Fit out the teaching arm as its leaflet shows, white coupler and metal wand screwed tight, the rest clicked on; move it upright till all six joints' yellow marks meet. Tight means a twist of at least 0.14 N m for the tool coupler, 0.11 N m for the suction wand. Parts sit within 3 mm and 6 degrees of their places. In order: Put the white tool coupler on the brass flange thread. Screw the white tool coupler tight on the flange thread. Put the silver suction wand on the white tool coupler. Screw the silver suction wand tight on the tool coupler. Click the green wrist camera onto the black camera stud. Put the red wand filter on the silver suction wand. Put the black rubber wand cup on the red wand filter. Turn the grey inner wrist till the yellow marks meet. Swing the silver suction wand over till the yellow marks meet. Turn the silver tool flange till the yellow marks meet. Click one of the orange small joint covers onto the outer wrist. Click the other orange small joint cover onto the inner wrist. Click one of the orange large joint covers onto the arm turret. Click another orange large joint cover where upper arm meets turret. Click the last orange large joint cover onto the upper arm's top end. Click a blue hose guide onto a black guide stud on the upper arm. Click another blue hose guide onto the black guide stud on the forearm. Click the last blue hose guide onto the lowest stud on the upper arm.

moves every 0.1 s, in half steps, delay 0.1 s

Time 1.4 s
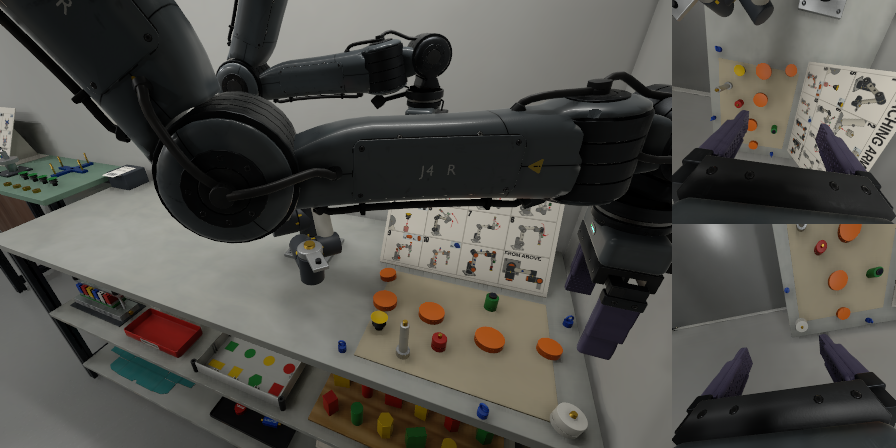C530 R570575322500600500540500592094e480520312 L540565418500600500540500592094e452520434

hold
L516502497504504494500
L542502493509508483500
L569502487512512471500
L591502481515516461500
L593504479517516461500e598482627
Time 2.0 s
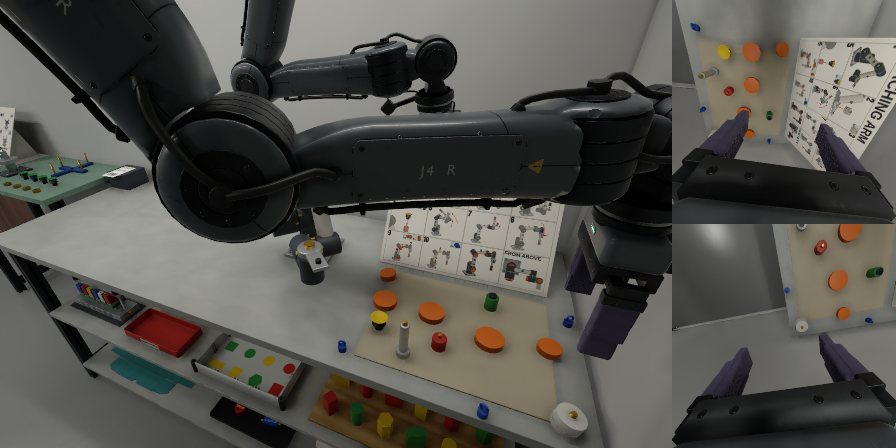C530 R570575322500600500540500592094e480520312 L554566415520598508546483587094e463519450

L579502482514516467500e611470620
L553500488508512477500e590470584
L524500494e541484537
Le506498506
L498502498
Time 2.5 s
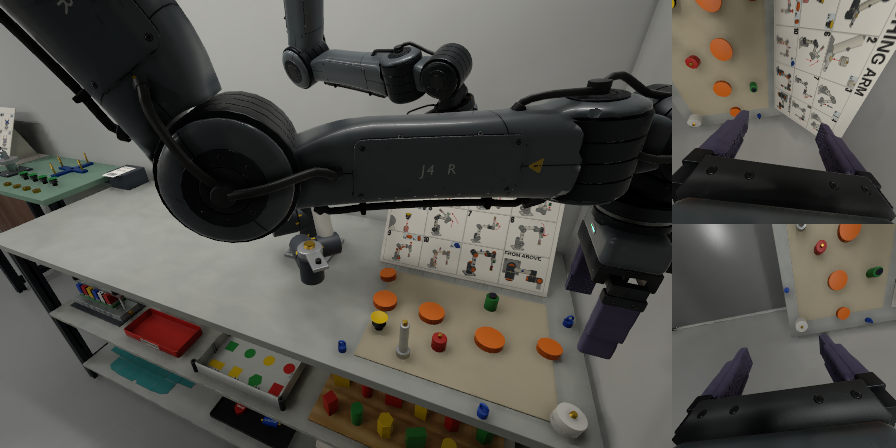C530 R570575322500600500540500592094e480519312 L566566412538592513548468582094e482514469

hold
L500500500500500498500
hold
hold
L500500500
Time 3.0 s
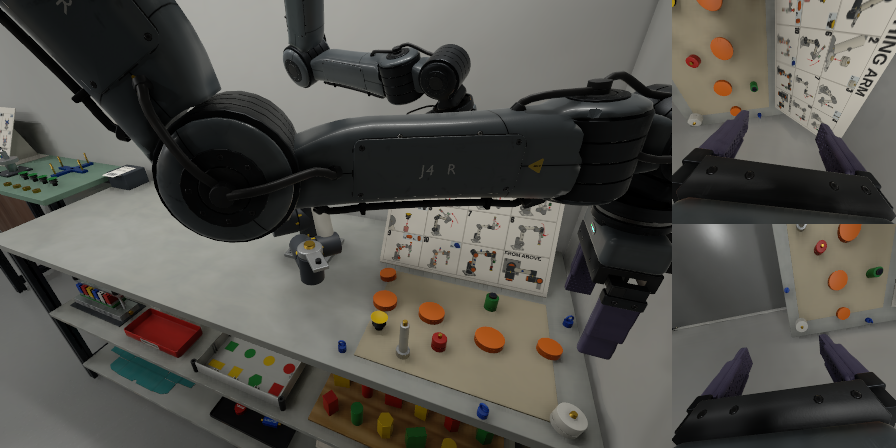C530 R570575322500600500540500592094e480520312 L566566412538591513548468582094e482513470

B500500501
B499500506
B498501512
B497501519
B497501526
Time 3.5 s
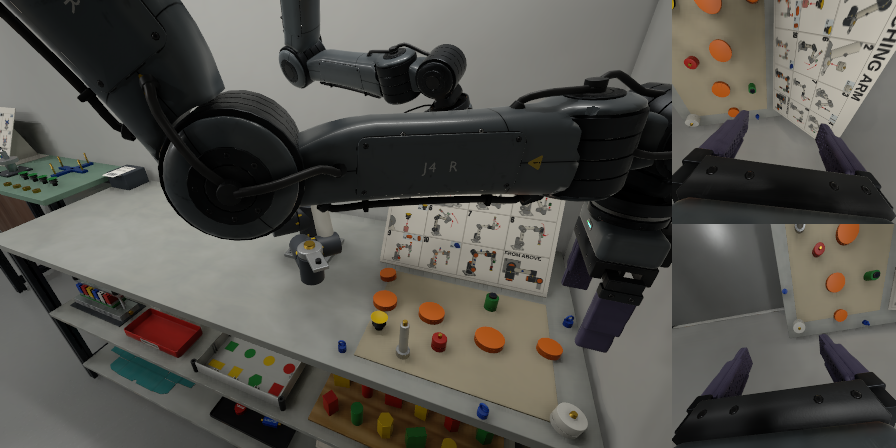C530 R571575327500600500537500593094e482520313 L564566417538591514545468583094e478514471

B496502533
B495502539
B494502545
B493503551
B492503556
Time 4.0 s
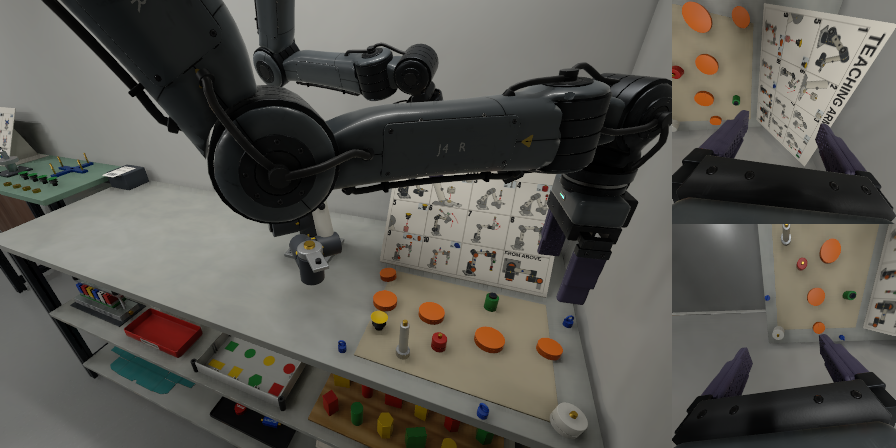C530 R574575347500600500522500598094e488519320 L553566435535591520532468589094e459514475

B491503561
B491503565
B491504569
B490504573
B489504576
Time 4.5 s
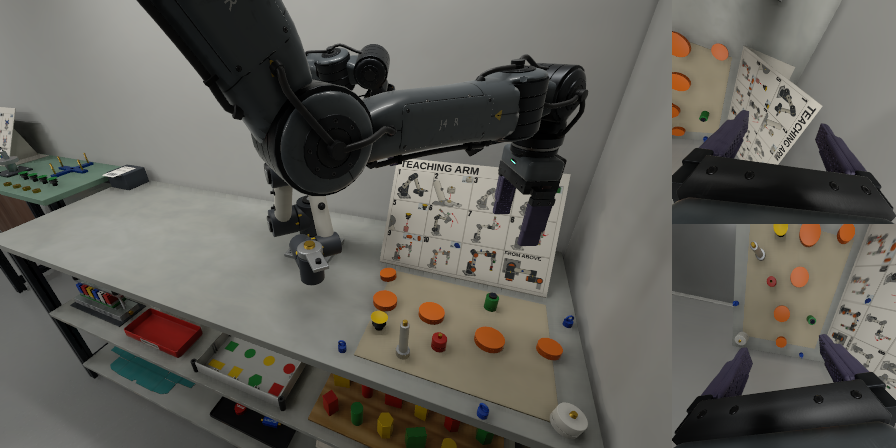C530 R572575382500600500496500600094e495519334 L528566461529591528508468595094e427514476

B489503579
B489503581
B489504582
B488504583
B488504583
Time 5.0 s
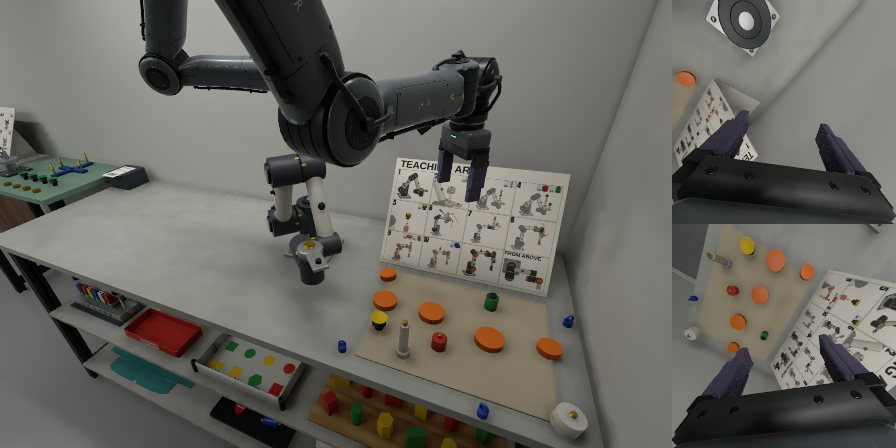C530 R559575417500600500469500595094e498519347 L495566481520591535481468593094e398514468

B488504582
B489504581
B489504580
B489504579
B490503576
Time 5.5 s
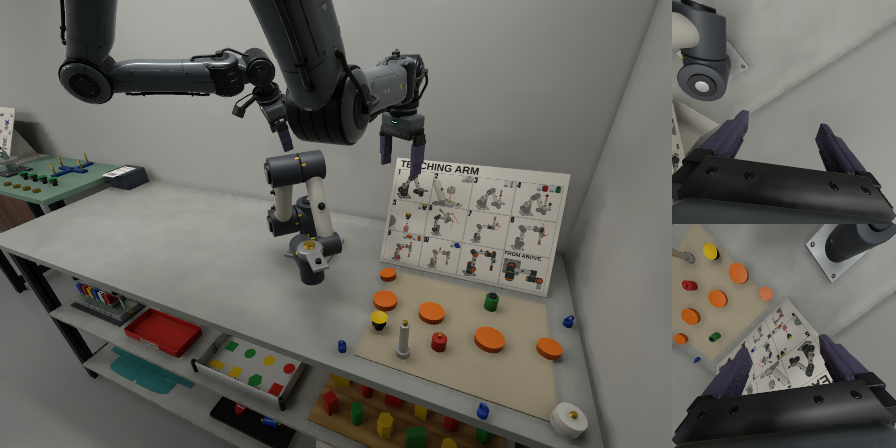C530 R530575453500600500439500579094e496519369 L449566492507591540451468581094e358514445

B490503573
B490503569
B491503564
B492503560
B493503555
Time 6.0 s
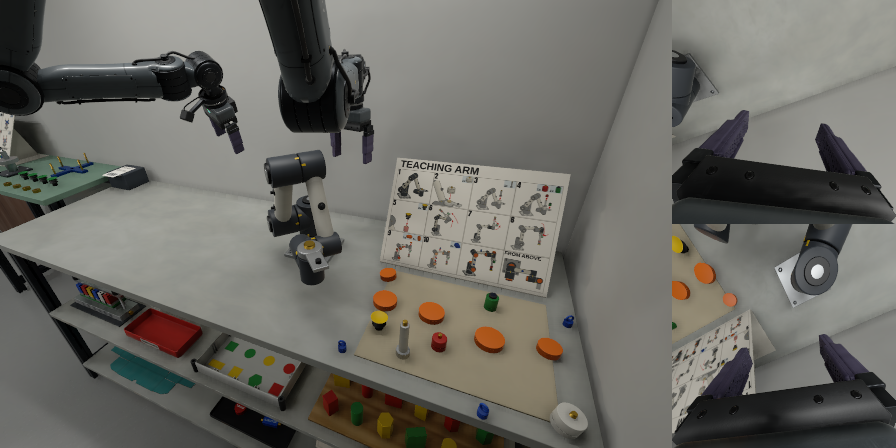C530 R502575473500600500420500560094e490519383 L413566489497591540432468566094e338514420

B493503550
B494503544
B495502538
B496501532
B496501525
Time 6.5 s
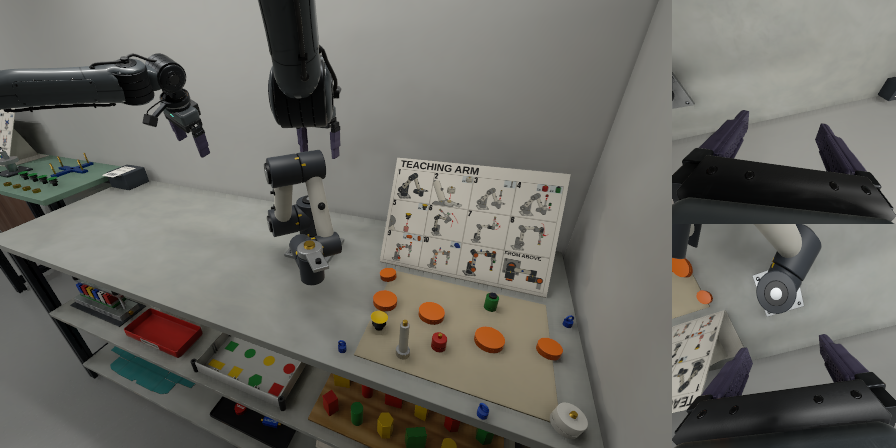C530 R483575481500600500412500548094e486519389 L392566484490591539423468555094e329514406

B497501518
B499501512
hold
hold
hold
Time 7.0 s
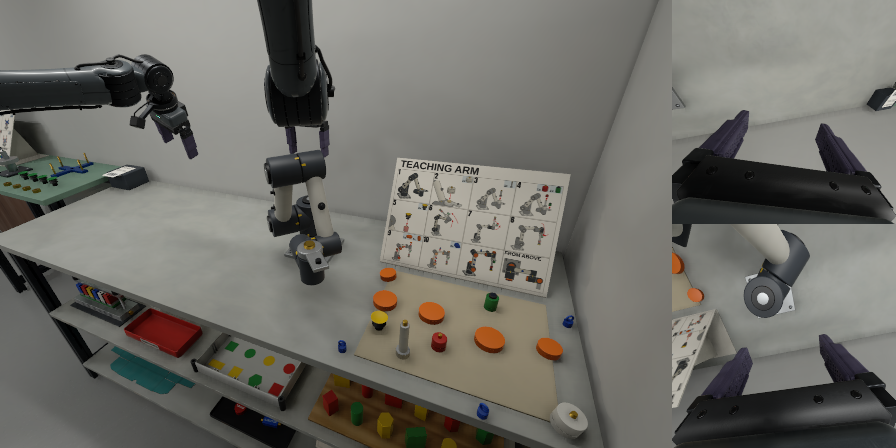C530 R477575483500600500410500543094e484520392 L386566481488591539420468551094e326514399

hold
hold
R517502485500506498470
R538506465502512498500
R558510446502518496500
R573512434502524496500
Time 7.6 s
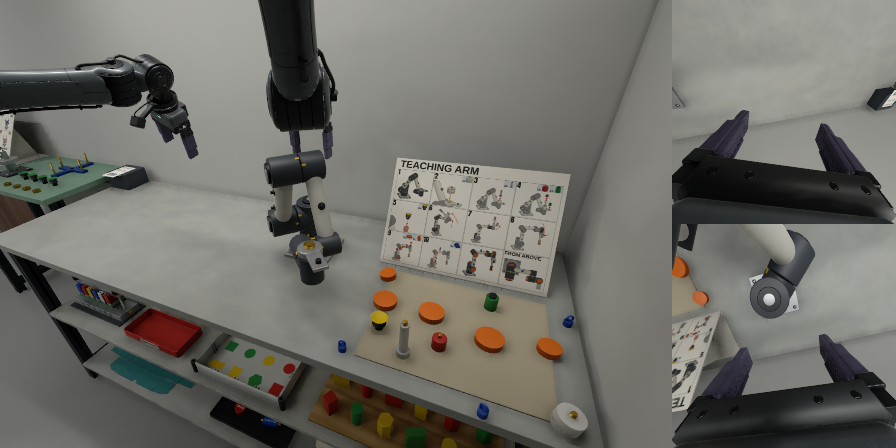C530 R480575479501600501412501547093e485522388 L386566481488591539420468551094e326514399

R579514430502526494500
R579514428502526494500
R579512428502528494500
R579512428502528494500
R579514428502526494500
